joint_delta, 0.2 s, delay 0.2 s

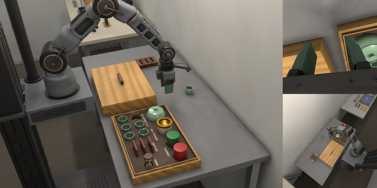R joints 10 44 98 0 39 -3, 531 -85 919, -1 0 -100, -11 -99 0, 55. Torso joints 581. Base. Camera 63 -1280 1725, 23 81 -55, 95 -32 -7

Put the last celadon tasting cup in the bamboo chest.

R440644234505618569500 B500500500
